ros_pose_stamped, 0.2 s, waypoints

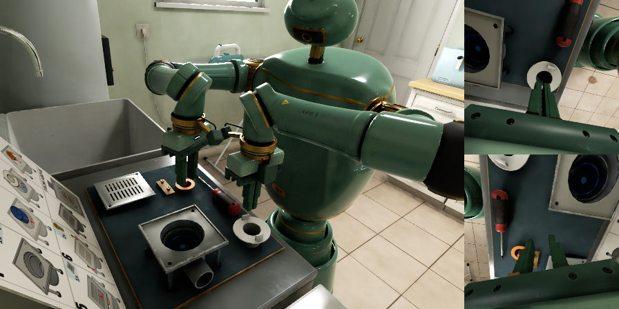R 482 -4 122, 3 0 -100, 93 38 2, 26. L 408 136 113, 1 1 -100, -100 -1 -1, 3. Base. Camera 754 494 499, -55 -68 -48, -80 59 8
right_pose: {position: {x: 0.4820, y: -0.0044, z: 0.1223}, orientation: {x: 0.559, y: 0.829, z: 0.008, w: 0.010}}
right_gripper: {position: 0.0259}
left_pose: {position: {x: 0.4079, y: 0.1363, z: 0.1131}, orientation: {x: -0.710, y: 0.705, z: 0.002, w: 0.007}}
left_gripper: {position: 0.0026}
base: {forward: 0.0000, left: 0.0000, turn_left: 0.000}

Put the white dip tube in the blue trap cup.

right_pose: {position: {x: 0.4478, y: -0.0572, z: 0.1198}, orientation: {x: 0.566, y: 0.824, z: -0.001, w: 0.005}}
left_pose: {position: {x: 0.4073, y: 0.1336, z: 0.0986}, orientation: {x: -0.705, y: 0.710, z: -0.003, w: 0.004}}
left_gripper: {position: 0.0063}
